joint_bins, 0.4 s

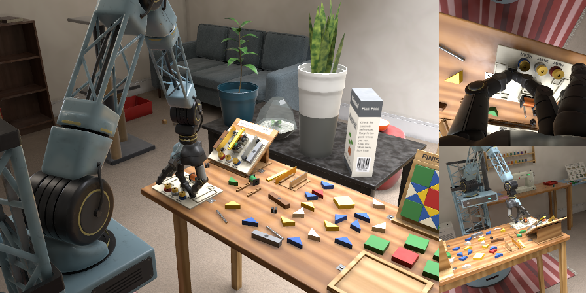R joints -22 33 3 120 -4 27 -74, 571 231 47, 1 0 -100, -21 98 0, 0, tips 0 -12 176, 30 118 163, 0 7 177, -30 118 162. Torso joints 435. Base. Camera -212 -713 754, 64 65 -41, 71 -71 -2

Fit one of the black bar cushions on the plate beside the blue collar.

128 134 128 127 127 123 129 0 128 131 127 128 120 133 128 126 127 128 120 133 128 128 128 128
